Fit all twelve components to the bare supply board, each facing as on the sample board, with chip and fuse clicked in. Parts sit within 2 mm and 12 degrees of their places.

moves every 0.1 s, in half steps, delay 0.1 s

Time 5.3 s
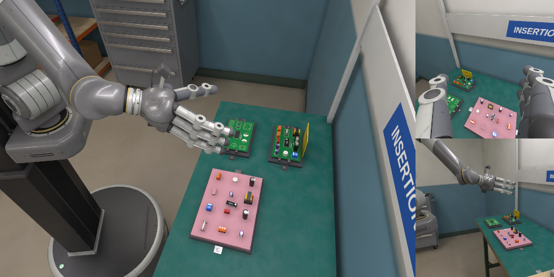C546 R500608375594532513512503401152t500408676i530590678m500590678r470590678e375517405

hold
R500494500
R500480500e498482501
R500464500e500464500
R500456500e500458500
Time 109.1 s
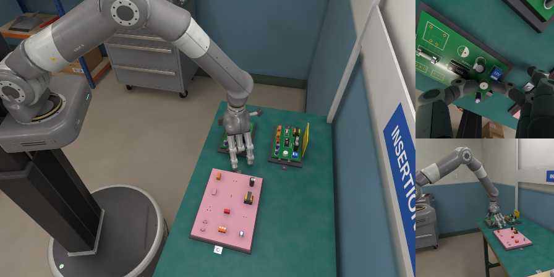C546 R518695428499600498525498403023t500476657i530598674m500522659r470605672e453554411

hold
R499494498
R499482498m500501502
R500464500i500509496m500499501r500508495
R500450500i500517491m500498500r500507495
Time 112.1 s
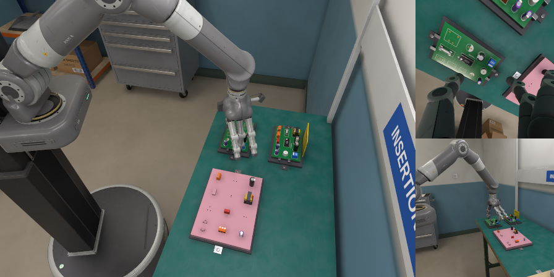C546 R518679428498600498525498403093t500441685i530623659m500557685r470624657e447545410

Rt500509499m500486499
Rt500511498m500489498
Rt500513497m500492498
Rt500513496m500493497
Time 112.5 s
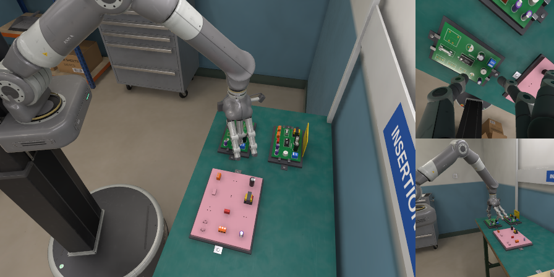C546 R518679428498600498525498403062t500452683i530623659m500538684r470624657e447545410

Rt500513495m500493497
Rt500515495m500489496
R502498495500502500500t500505496m500498497
R501496484499504498500
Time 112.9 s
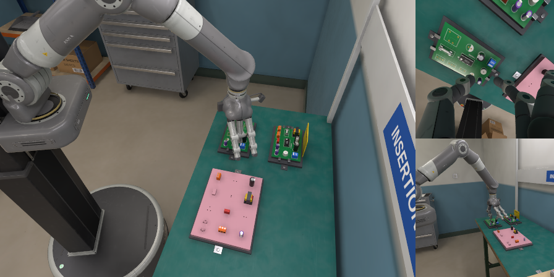C546 R518679428498600498525498403036t500468678i530623659m500528680r470624657e447545410

R505492460500510496500
R508490434502516495500
R510494406501522493500
R512496387499528489500
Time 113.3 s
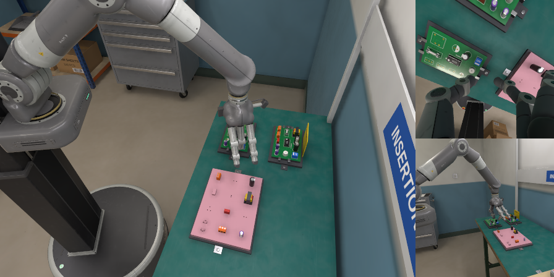C546 R519677416502600498515498401039t500468676i530623659m500530678r470624657e445543406

R515496379498532487500e487492451
R513500376498532487500
R513502376497530488500
R515504384497528488500
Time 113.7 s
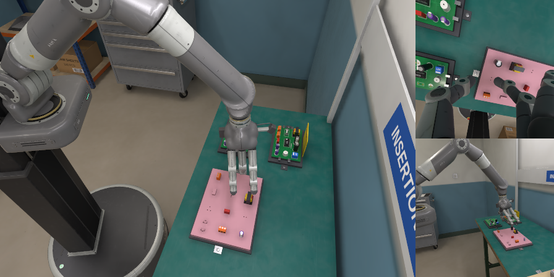C546 R523677389510599496491497400040t500468676i530623659m500530678r470624657e443541396

R513510403496524491500
R508516425496520493500
R505520455497512495500
R502522481499506498500
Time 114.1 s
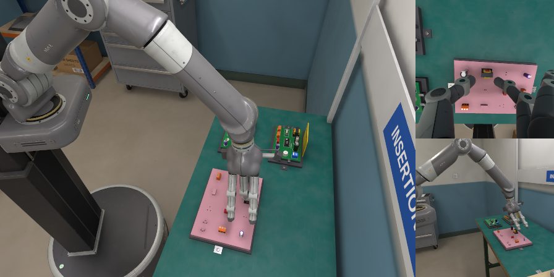C546 R525679369515599492474496404040t500468676i530623659m500531678r470624657e443544389

R501516493
R501508497
hold
hold
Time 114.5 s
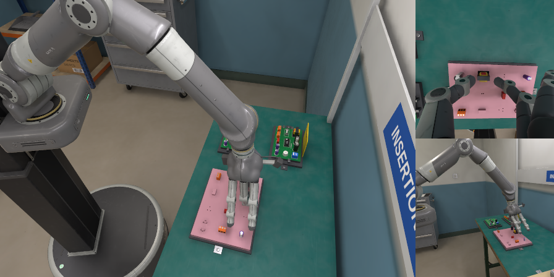C546 R526682367515598491472496404040t500468676i530623659m500531678r470624657e445546388

hold
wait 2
R500504500
R501510502
R501514502
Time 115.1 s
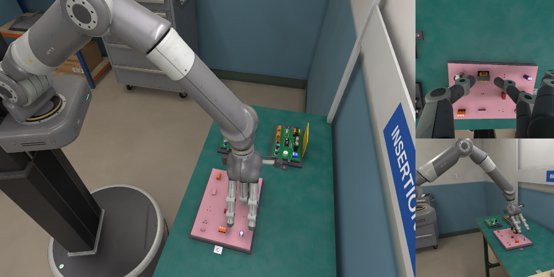C546 R526683368515598491472496404040t500468676i530623659m500531678r470624657e445546388

R500516500
R500518500
R500518500
R500516500
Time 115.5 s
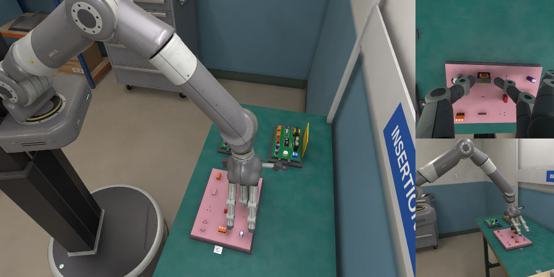C546 R526687368515598491472496404040t500468676i530623659m500531678r470624657e447549388

R500510500
R500504500
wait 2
Rt500505500m500495500
Rt500506500m500494500
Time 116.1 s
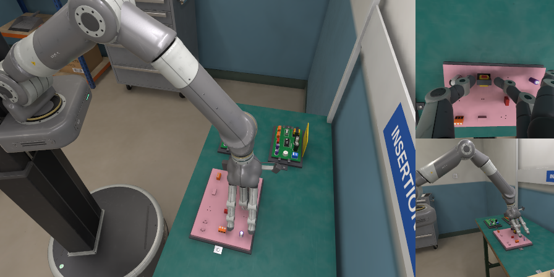C546 R526689368515598491472496404040t500468676i530623659m500531678r470624657e447550388

hold
Rt500506500m500494500
Rt500501500m500494500
Rt500503499m500496499
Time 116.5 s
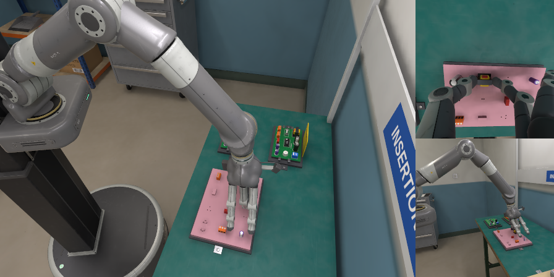C546 R526689368515598491472496404029t500473677i530623659m500525679r470624657e447550388

R500500500t500506497i500499501m500491496r500495504
Rt500511496i500494505m500486494r500493506
Ri500491507m500485494r500492506
R500496500t500510497i500491507r500492506
R500490500i500492506r500492506e494494496
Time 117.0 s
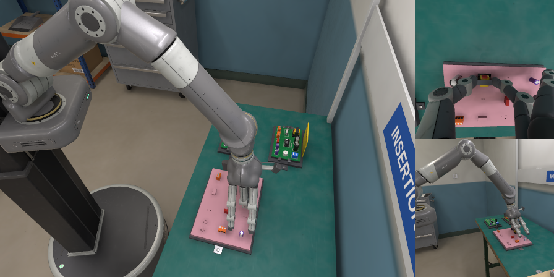C546 R526689368515598491472496404027t500473676i530618663m500524678r470618662e447550388

R499476503500496500500i500492505m500486495r500492505e489484496
R499462507500492500500i500492505r500492505e484476499
R502456519500478500500i500493504r500492505e480474496
R503458534500464500500i500493504r500492505e478474491
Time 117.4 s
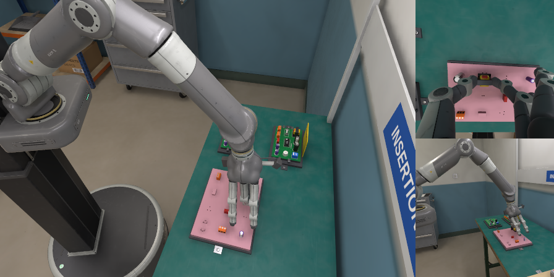C546 R526684368516598492475496403027t500473676i530608670m500523678r470608669e445547388

R504470549500448500500i500493504r500492505e482480486
R507482559500436500500i500494503r500492504e487492482
R507494564500432500500e493502477
R506498566500430500500
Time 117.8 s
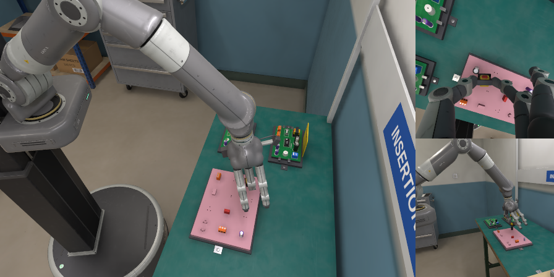C546 R527677379518598498514495401027t500473676i530600674m500523678r470599674e441543385

R506500566501428502500i500497501r500497501
R507500565501428502500
R507500565502430499500
R507500565502430499500
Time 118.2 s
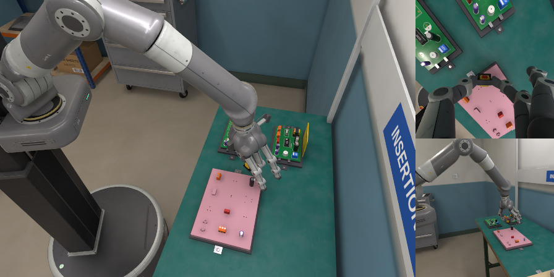C546 R528677394516599507564495423027t500473676i530596676m500523678r470595676e442545381

R508500567501430502500
R508500567501428502500
R508500567500428500500e520536495
R507500565500430500500
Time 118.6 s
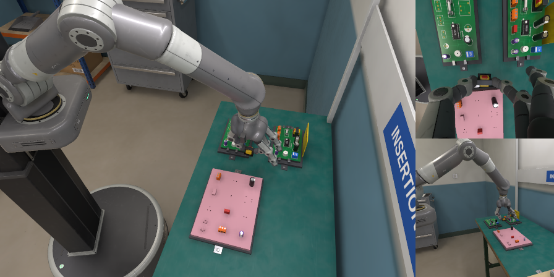C546 R530677409509598515595496469027t500473676i530595676m500523678r470594676e445551379

R508500567502430499500
R507500570502428499500
R507500570500428500500
R507500570500430500500
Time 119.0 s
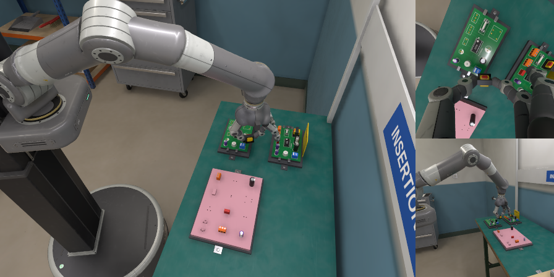C546 R531677425500598518597495524027t500473676i530595676m500523678r470594676e451559382

R507500570500430500500
R507500570500430500500
R506504568500430500500
R507510564500434500500
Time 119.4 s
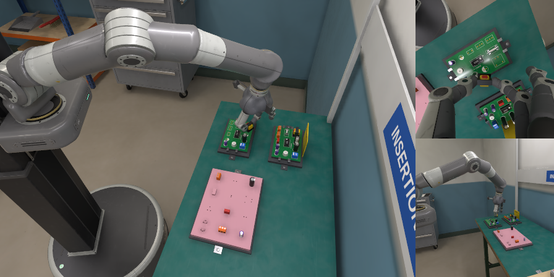C546 R532677440491598515570495571027t500473676i530595676m500523678r470594676e457568392

R507520555500444500500
R505530542500456500500
R502534526499474498500
R502530513499488498500
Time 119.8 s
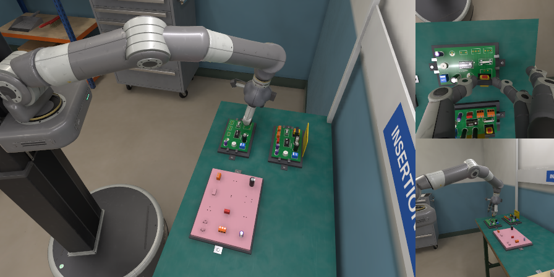C546 R533681452484598510533496594027t500473676i530595676m500523678r470594676e462577404

R501520502e504518500
R500510500
hold
hold
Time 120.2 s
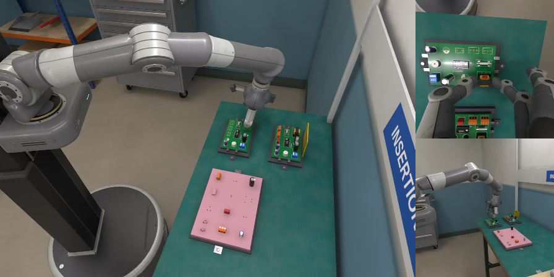C546 R533686454484598509528496596027t500473676i530595676m500523678r470594676e463581406

hold
R500500500
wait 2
R499500498
R498502496
R499502498502498499500
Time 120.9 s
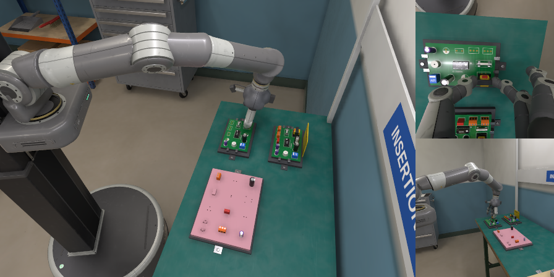C546 R533687454485598509528496596027t500473676i530595676m500523678r470594676e463581406

R500504500
R500506500500500500500
R500506500
R500504500
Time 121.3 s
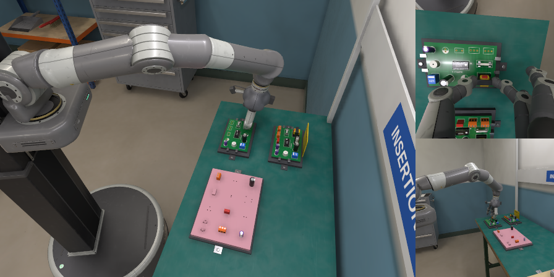C546 R533688453485598509527495596027t500473676i530595676m500523678r470594676e463581405

R500504500
R500504500
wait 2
Rt500505499m500493498
Rt500499500m500499500
Rt500498500m500501500
Rt500497500m500502500
Rt500496500m500504500
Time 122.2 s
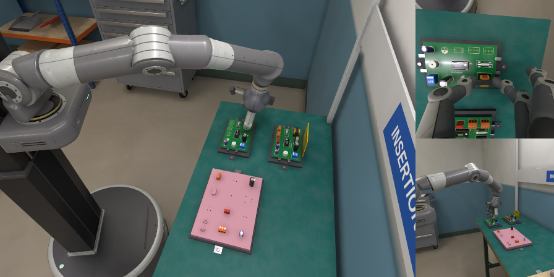C546 R533689454485598509527495596030t500472676i530595676m500525678r470594676e463582405

Rt500497500m500503500
Ri500507497m500503500r500507497
Ri500516491r500516491
Ri500519489r500517491
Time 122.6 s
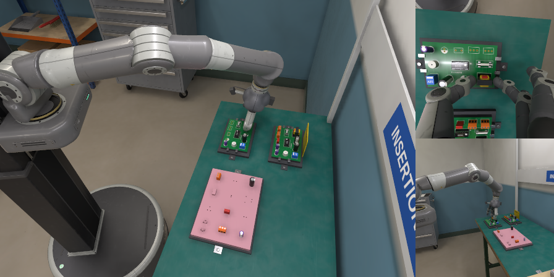C546 R533689454485598509527495596037t500469676i530599674m500528678r470598675e463582405

Ri500516489r500516490
R500496500i500514489r500514490
R500490500i500510492r500512491
R500482500r500509493
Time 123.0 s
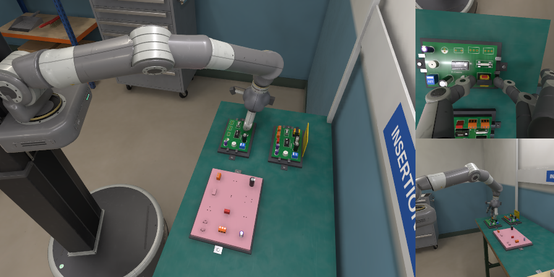C546 R533688454485598509527495596037t500468676i530619661m500529678r470618663e463582405

R499476498i500503497
R499476498i500501499
R500482500i500501499
R500486500500502500500
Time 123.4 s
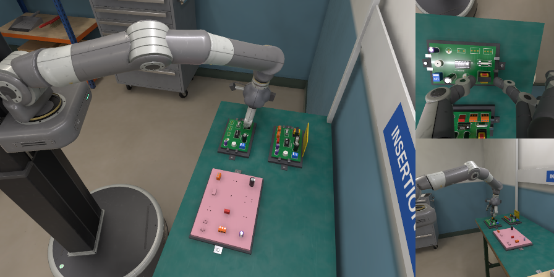C546 R533683453485598509527495596037t500468676i530624657m500529678r470625657e462579405

R500490496501504502500
R499488485502514504500
R499484471501526506500
R498480454504540509500
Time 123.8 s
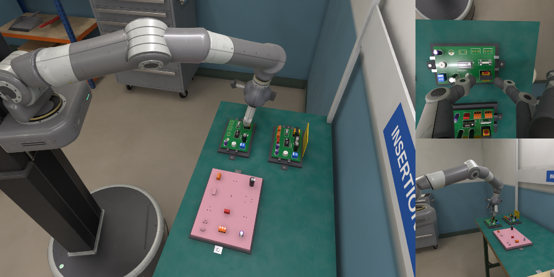C546 R533681451484598511535495593037t500468676i530625657m500529678r470625657e462577403

R498484441508554512500
R499488429511562513500e486496422
R496496428513564514500e481496416
R495500427514564511500e475490417
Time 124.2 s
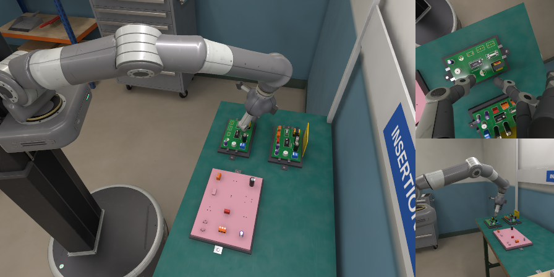C546 R533677438483596524571495570037t500468676i530625657m500529678r470625657e459575391

R495500427516564510500e467488414
R494500427517566507500e460486408
R494500427518566505500
R492500428517564503500
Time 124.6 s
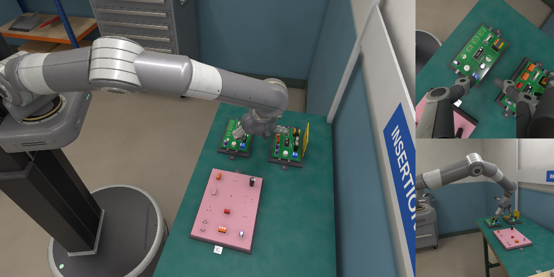C546 R532678422494591542597495526037t500468676i530625657m500529678r470625657e452572372

R490502429518564500500
R491502431517566498500
R491500431518566496500
R491500431517564494500
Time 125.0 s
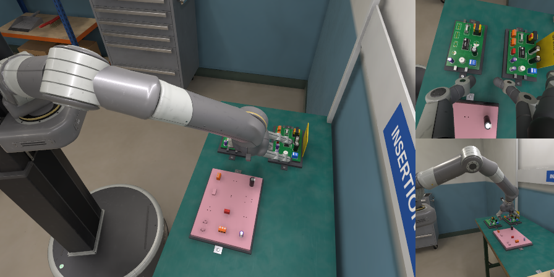C546 R531678407518584551597495474037t500468676i530625657m500529678r470625657e440567354

R491502431516564492500
R491502436515564490500
R490502438512564488500
R491504444510556488500
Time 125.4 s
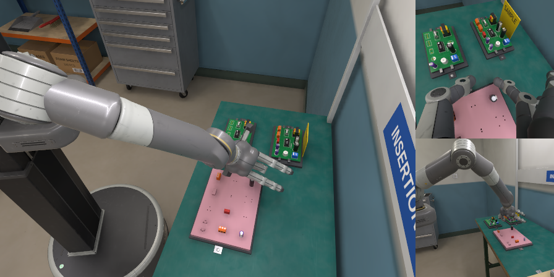C546 R530678391547576544572496430037t500468676i530625657m500529678r470625657e425562341

R493510454506544490500
R498514468503532492500
R499518485502518495500
R500516496
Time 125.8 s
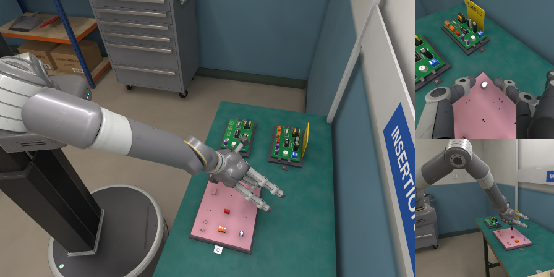C546 R529680382564571530546496412037t500468676i530625657m500529678r470625657e418562336

R500510500500502500500
R500504500
hold
hold
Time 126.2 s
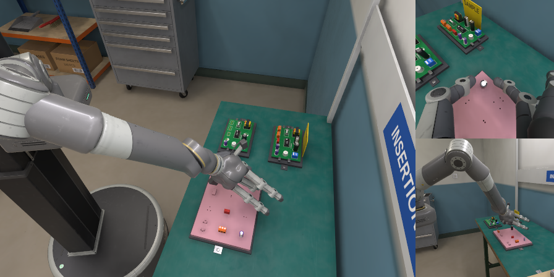C546 R529682382565571529545496411037t500468676i530625657m500529678r470625657e418564335

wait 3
R500506500t500505500m500495500
R500512500
R500518500t500505500m500495500
R500522500t500504499i500499501m500494498
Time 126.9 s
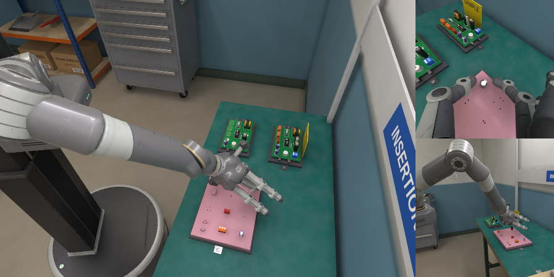C546 R529683382565571529545496411031t500471676i530625657m500526678r470625657e419565335

R500518500t500512496i500495505m500481493r500497503
R500514500t500505499i500499501m500494498r500499500
Rt500510497i500494505m500488496r500497503
Rt500496502i500502498m500509504r500502498
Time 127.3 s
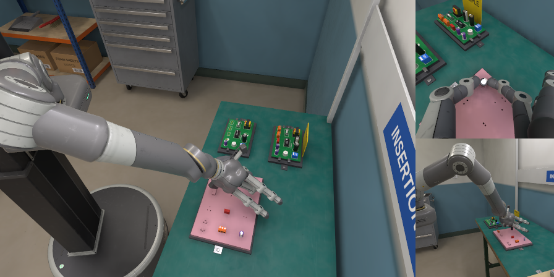C546 R529687382565571529545496411014t500478674i530623659m500515675r470622659e420569334

Rt500495502m500510504
Rt500494502i500505496m500511504
Rt500497501i500505496m500504501
Rt500504500m500494499
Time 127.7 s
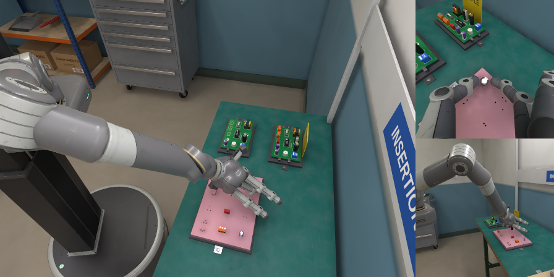C546 R529688382565571529545496411026t500475676i530621660m500525679r470624657e420569334

Rt500506500
Rm500493499
Rt500505500m500495500
Rt500506500m500495500
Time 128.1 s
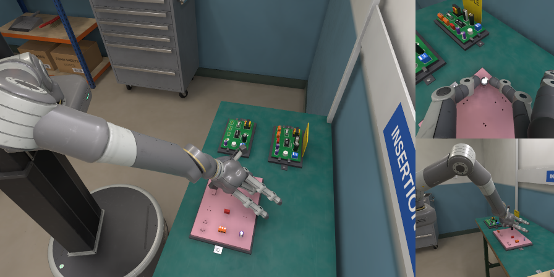C546 R529688382565571529545496411018t500479676i530622659m500519678r470624657e420569334

Rt500501499m500499499
Rt500504498i500501499m500493497r500498502
Rt500507497i500497503m500488495r500493506
Rt500509496i500493506m500485494
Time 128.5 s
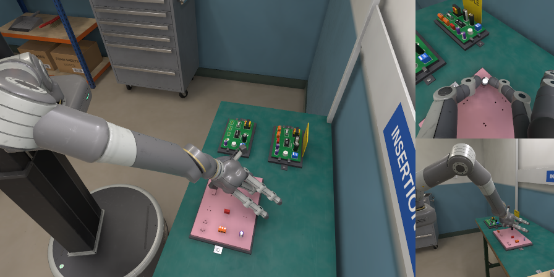C546 R529688382565571529545496411015t500480676i530622659m500518678r470624657e420569334

Ri500491507r500492506
Rt500509497i500491507r500492506
Ri500493505r500492506
Ri500494504r500492505
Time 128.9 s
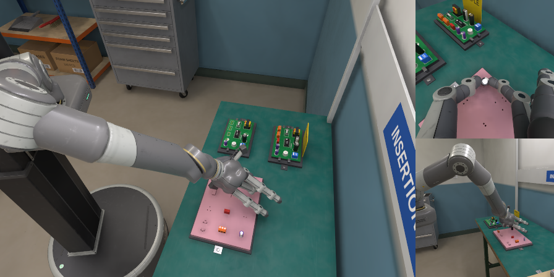C546 R529688382565571529545496411012t500481675i530614666m500517678r470615665e420569334

Ri500502498r500505496
Ri500504497r500506496
Ri500506496
Ri500506496r500506495
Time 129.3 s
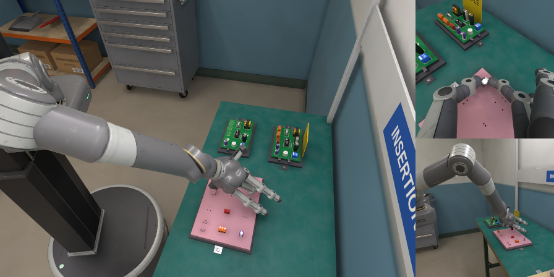C546 R529688382565571529545496411012t500481676i530612667m500517678r470614665e420569334

Ri500505496
Ri500502498
Ri500502498r500506495
hold
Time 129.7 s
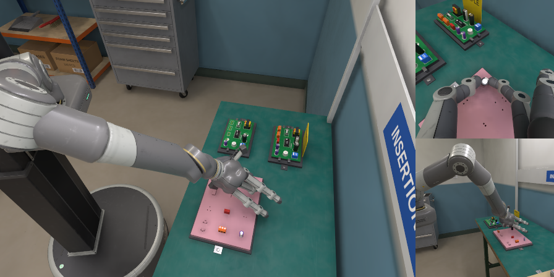C546 R529688382565571529545496411012t500481676i530616665m500517678r470620661e420569334

hold
hold
R500496500
R498490501
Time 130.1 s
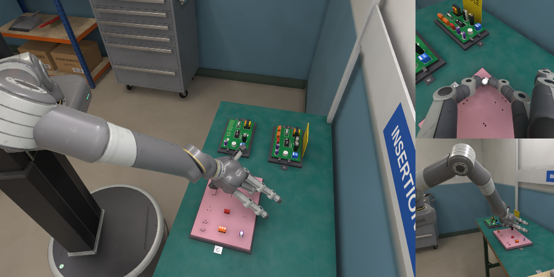C546 R529688382565571529545496411012t500481676i530614666m500517678r470624657e420569334

R500476504500502500500
R501462511500506500500
R500452527500516500500
R498448541500528500500
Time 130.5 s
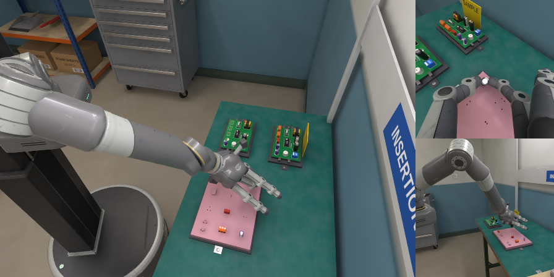C546 R529681383566571527541496409012t500481676i530614666m500517678r470624657e419564336

R499456558498540501500
R500468569498548501500
R500484573498550501500
R499494572497552499500
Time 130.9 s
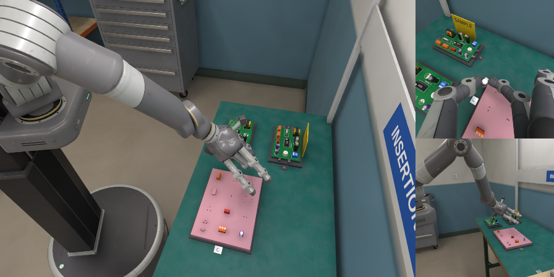C546 R529672396571571505511496401012t500481676i530614666m500517678r470624657e427547355

R501498571497552499500
R503500574498552501500
R501502575498552501500
R502502577498554501500
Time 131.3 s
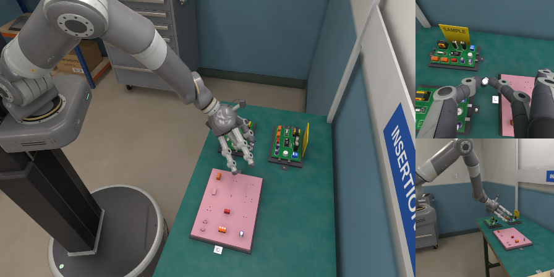C546 R529672411567570478472496404012t500481676i530615666m500517678r470624657e440544380

R503502579498554501500
R504502581500556500500e542542609
R504506581500556500500e538556606
R505516578498556501500e536570607
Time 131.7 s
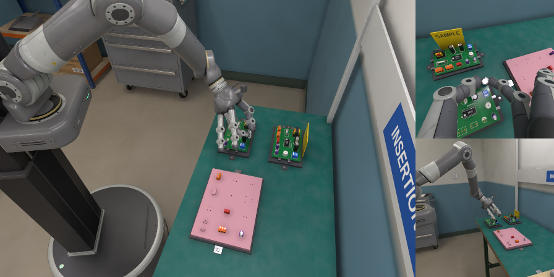C546 R529672427553570452436496424012t500481676i530615666m500517678r470624657e450549405

R504528572498550501500
R502540559498540501500
R501544539500528500500
R502542521499516498500
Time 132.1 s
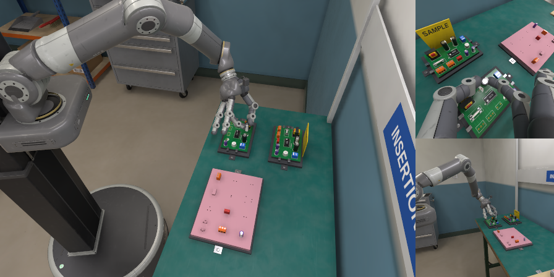C546 R529679441532570437413495451012t500481676i530615666m500517678r470624657e456565426

R502532508
R501520502
R500508500
hold
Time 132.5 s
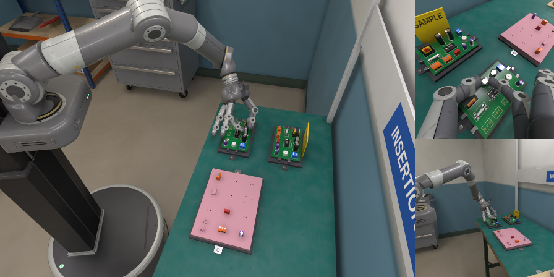C546 R529685443530570435411495455012t500481676i530615666m500517678r470624657e458573432

R500500500
hold
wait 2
R502500499502500504500
R504502500501500506500
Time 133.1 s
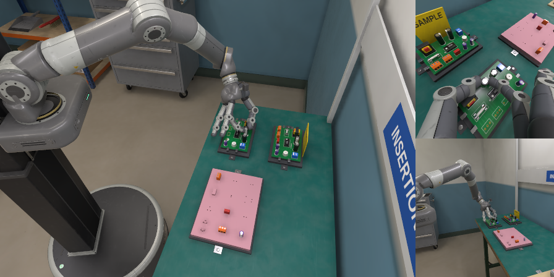C546 R529685443530570435411496454012t500481676i530615666m500517678r470624657e458573432

R504504498
R500504500499500503500
R500504500
R500506500
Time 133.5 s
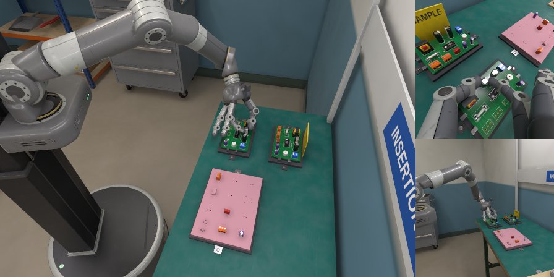C546 R530686443527571435411493454012t500481676i530615666m500517678r470624657e459575431

R500508500
R498508501
R497508499
hold
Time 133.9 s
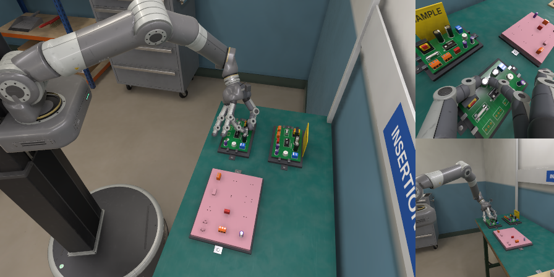C546 R530686443528571435411493454012t500481676i530615666m500517677r470624657e459576432

R499508498
hold
hold
hold
